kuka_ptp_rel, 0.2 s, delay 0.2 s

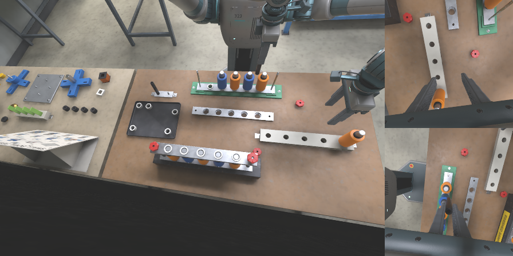R joints 138 10 -99 104 -44 82 -4, 409 53 254, 0 -1 -100, 100 1 0, 17. L joints 131 47 -119 98 -62 89 -46, 584 321 170, -1 -1 -100, -100 -2 1, 68. Torso joints 511. Base. Camera 964 -33 844, -36 -21 -91, -17 97 -16

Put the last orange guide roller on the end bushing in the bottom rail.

R: PTP_REL {A1 -0.17, A2 -1.93, A3 0.05, A4 -1.26, A5 0.01, A6 -0.51, A7 0.49}
R: GRIP(0.0)
L: PTP_REL {A1 -1.23, A2 0.61, A3 -0.67, A4 -4.99, A5 -1.11, A6 0.59, A7 -5.34}
